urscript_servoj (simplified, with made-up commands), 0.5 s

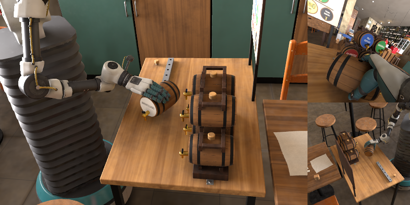R joints -25 18 100 -57 -54 111, 336 -436 98, 45 -31 -84, 32 -82 47, 96, tips 13 -12 122, 22 106 123, 4 105 126, -12 105 121, -28 105 101. Torso joints 428. Base. Camera -152 -1434 918, 34 72 -60, 87 -49 -10
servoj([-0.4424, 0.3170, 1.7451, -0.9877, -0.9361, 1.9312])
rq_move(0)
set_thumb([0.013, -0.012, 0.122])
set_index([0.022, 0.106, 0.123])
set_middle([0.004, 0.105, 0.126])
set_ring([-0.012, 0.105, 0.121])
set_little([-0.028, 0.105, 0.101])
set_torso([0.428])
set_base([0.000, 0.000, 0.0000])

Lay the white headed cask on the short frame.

servoj([-0.3930, 0.3899, 1.9542, -0.8213, -1.2054, 1.7888])
rq_move(19)
set_thumb([0.013, 0.041, 0.120])
set_index([0.020, 0.072, 0.127])
set_middle([0.005, 0.080, 0.125])
set_ring([-0.012, 0.091, 0.124])
set_little([-0.028, 0.103, 0.102])
set_base([0.000, 0.000, 0.0001])
